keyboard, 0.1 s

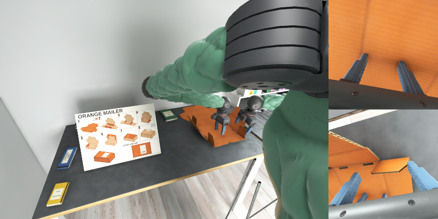R 521 629 826, -5 98 17, 31 18 -93, 92. L 392 682 854, 4 99 -11, -32 11 94, 59. Base. Camera 700, 0 51 86, 100 -1 0

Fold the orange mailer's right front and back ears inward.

R> a3 r7 w9 x1
